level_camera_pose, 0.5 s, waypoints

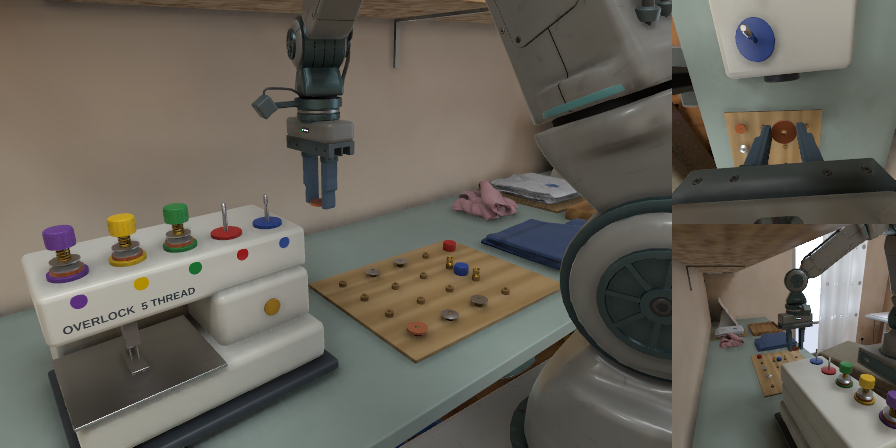R -28 199 681, -1 100 0, -62 -1 79, 32. Base. Camera 418, -1 34 94, 100 2 0
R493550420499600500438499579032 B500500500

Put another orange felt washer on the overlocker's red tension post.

R481529402499600500438500579024
